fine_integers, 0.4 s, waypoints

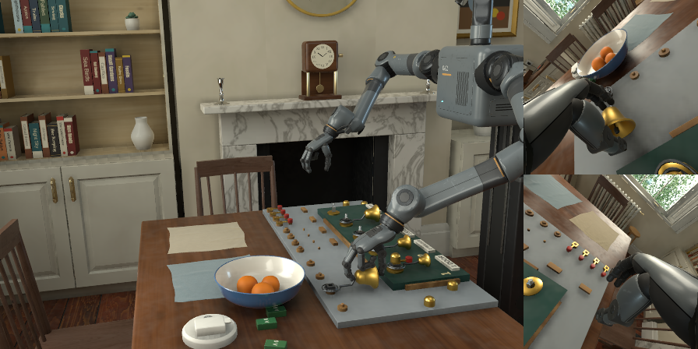R 506 -322 182, -1 0 -100, 100 5 -1, 54, tips 17 11 123, 27 82 125, 6 82 125, -13 40 67. L 562 381 64, 0 0 -100, -100 -3 0, 67, tips 16 -5 123, 27 -88 125, 6 -88 125, -13 -40 66. Base. Camera 1011 1602 654, -14 -96 -24, -99 15 -3
50641,-32245,18202,-21655,-22699,77,5427,1733,1136,12349,2675,8195,12459,560,8233,12453,-1311,4025,6661,56241,38140,6370,-22565,21820,-58,6671,1620,-491,12345,2730,-8786,12485,560,-8838,12454,-1309,-4006,6643,0,0,0

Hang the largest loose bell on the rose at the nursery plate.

50627,-32253,18199,-21654,-22699,76,5412,1727,1113,12348,2710,8211,12461,560,8226,12456,-1319,4037,6641,56286,38079,5671,-22552,21808,-68,6669,1633,-488,12347,2734,-8765,12476,560,-8860,12456,-1331,-4014,6613,-1,1,-1
